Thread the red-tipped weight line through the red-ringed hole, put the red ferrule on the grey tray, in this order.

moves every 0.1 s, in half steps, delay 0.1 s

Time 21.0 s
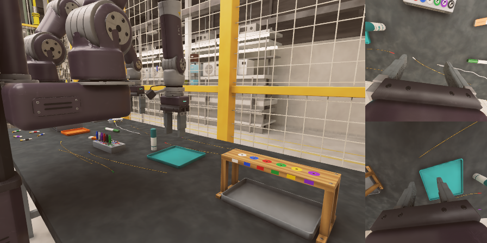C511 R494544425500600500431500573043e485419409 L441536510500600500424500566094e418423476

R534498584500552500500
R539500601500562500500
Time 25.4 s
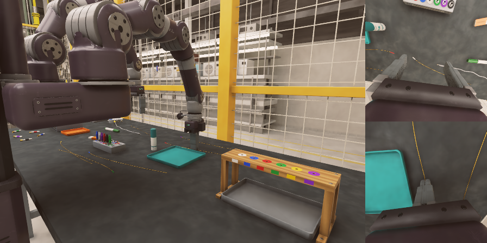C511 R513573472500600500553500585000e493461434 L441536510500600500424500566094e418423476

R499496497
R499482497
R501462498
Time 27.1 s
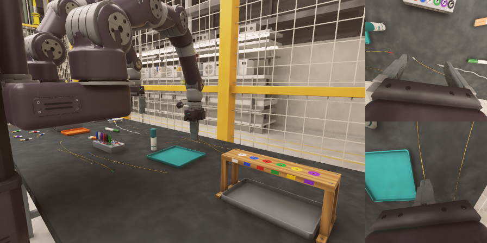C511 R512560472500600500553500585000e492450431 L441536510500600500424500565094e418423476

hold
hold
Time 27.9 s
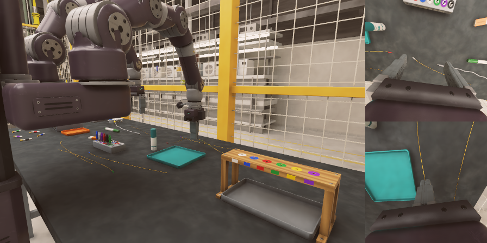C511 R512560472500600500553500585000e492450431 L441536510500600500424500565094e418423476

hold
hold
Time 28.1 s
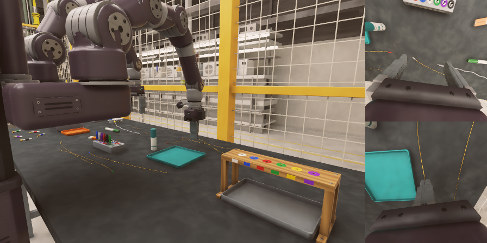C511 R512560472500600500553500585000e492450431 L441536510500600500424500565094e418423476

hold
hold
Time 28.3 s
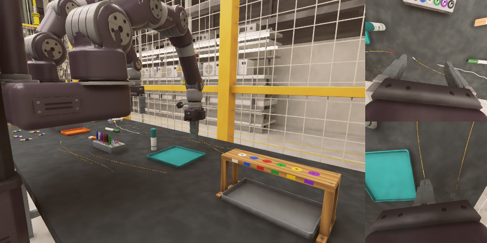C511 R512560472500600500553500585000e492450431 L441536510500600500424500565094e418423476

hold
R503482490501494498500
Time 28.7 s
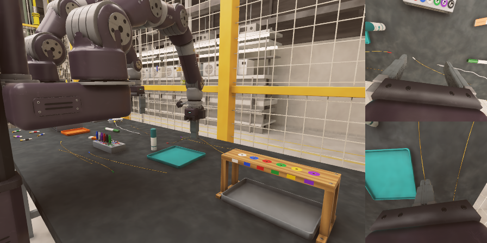C511 R513558471500600500551500586000e492449431 L441536511500600500424500566094e418423476

R513422466497472497500
R516400457497464497500
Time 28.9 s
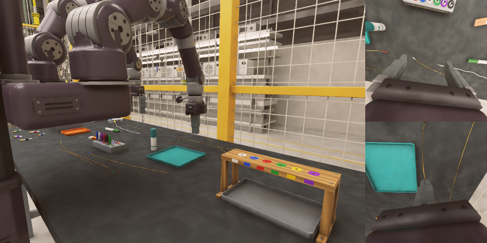C511 R514551468502600500544499590000e492443429 L441536510500600500424500565094e418423476

R519382449497460495500
R522376446497458495500
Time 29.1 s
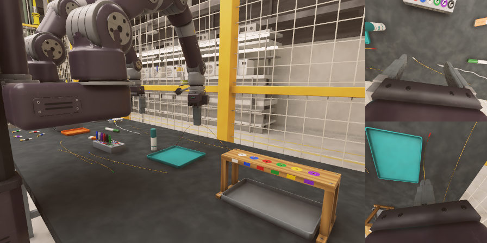C511 R516541464503600500531499595000e491435424 L441536510500600500424500565094e418423476

R522378444497456495500
R527388437497456495500
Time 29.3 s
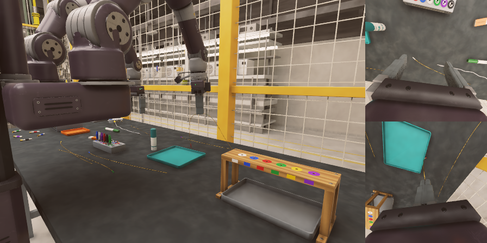C511 R518528459505600501516498599000e489424417 L441536510500600500424500565094e418423476

R534400427496456494500
R543418413497456495500
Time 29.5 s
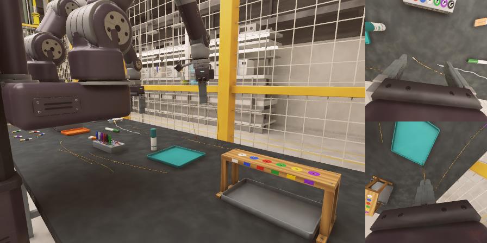C511 R522514450508600502496499600000e486413405 L441536510500600500424500565094e418423476

R550432403497456495500
R556446392497456495500
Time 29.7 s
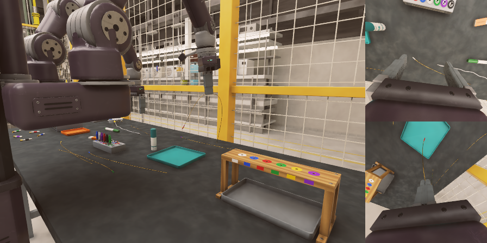C511 R528507440510599503480499598000e486407397 L441536510500600500424500566094e418423476

R560452387499456496500
R560458385499456496500
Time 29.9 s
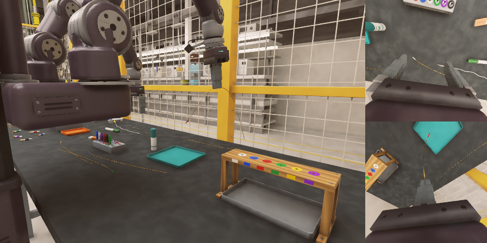C511 R532503432511599505469499595000e485405393 L441536510500600500424500566094e418423476

R560460385500456494500
R562470388500456494500
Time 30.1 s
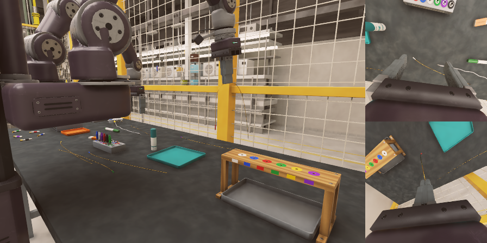C511 R539499420511599507454499589000e485403386 L441536510500600500424500565094e418423476

R564482388501458496500
R567500389501464496500
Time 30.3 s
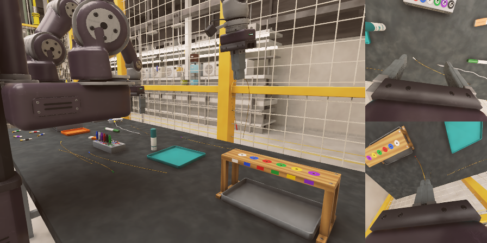C511 R545496409512599510441499580000e485401380 L441536510500600500424500565094e418423476

R569514392501474496500
R561522402499486497500
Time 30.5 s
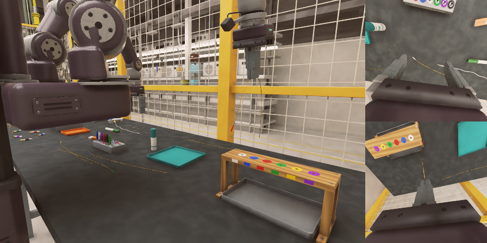C511 R552497398512598513431499572000e489402375 L441536510500600500424500565094e418423476

R552522418
R539518439
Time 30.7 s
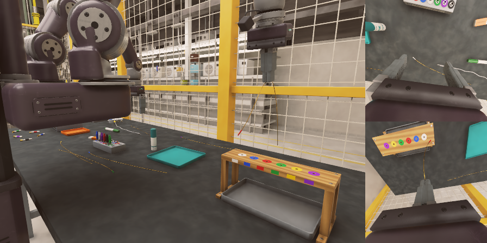C511 R559499388511598513428499570000e494404372 L441536510500600500424500565094e418423476

R527514456
R514506475
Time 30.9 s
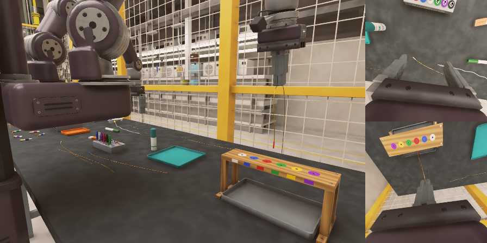C511 R563501383511598513428499570000e498406369 L441536510500600500424500565094e418423476

hold
hold
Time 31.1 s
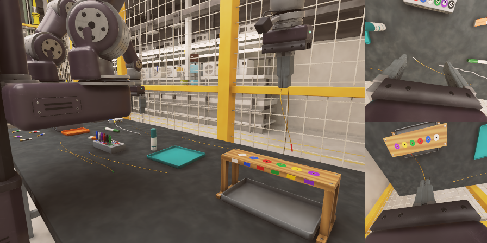C511 R564502381512598513428499570000e500407368 L441536510500600500424500565094e418423476

hold
hold
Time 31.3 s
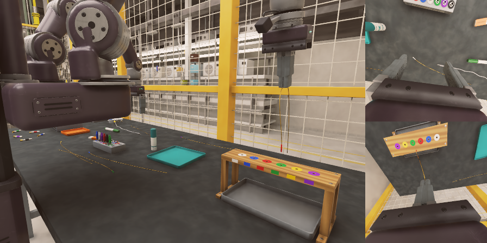C511 R564502381512598513428500570000e500407368 L441536510500600500424500566094e418423476

hold
R496498501
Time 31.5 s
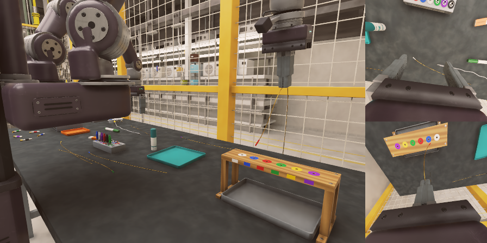C511 R564502381512598512429500570000e500407368 L441536510500600500424500566094e418423476

hold
hold
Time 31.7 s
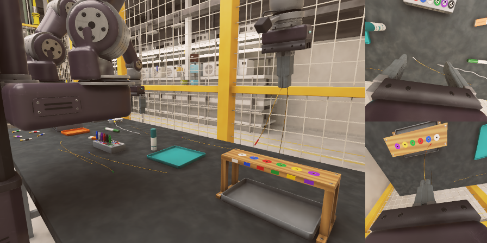C511 R564502381512598512429500570000e499407369 L441536510500600500424500566094e418423476

hold
hold
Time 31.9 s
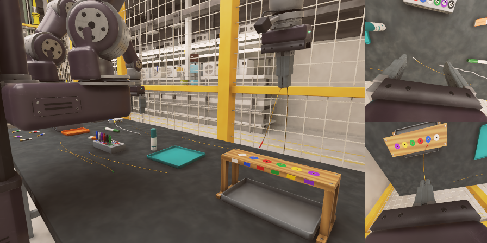C511 R564502381512598512429500570000e499407369 L441536510500600500424500566094e418423476

hold
hold
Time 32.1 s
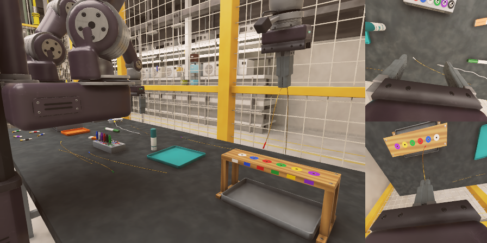C511 R564502381512598512429500570000e499407369 L441536510500600500424500565094e418423476

R498498499
hold
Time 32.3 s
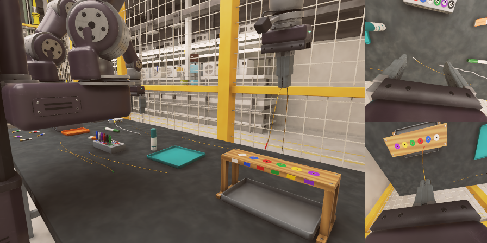C511 R564502381512598512429500570000e499407369 L441536510500600500424500566094e418423476

hold
hold
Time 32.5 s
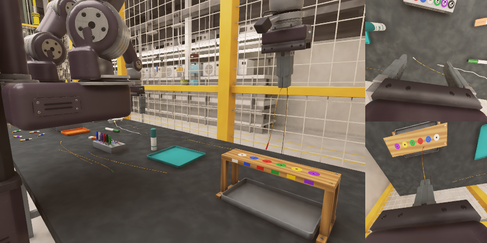C511 R564502381512598512429500570000e499407369 L441536510500600500424500565094e418423476

hold
hold
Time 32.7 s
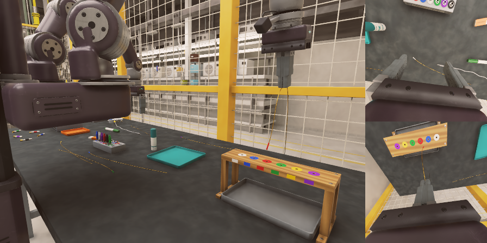C511 R564502381512598512429500570000e499407369 L441536510500600500424500565094e418423476

hold
hold
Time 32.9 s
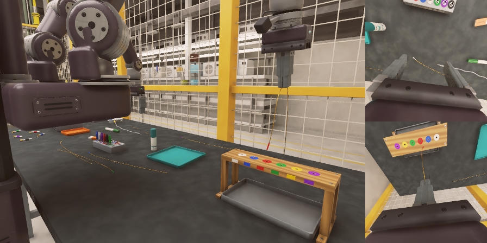C511 R564502381512598512429500570000e499407369 L441536510500600500424500565094e418423476

hold
hold
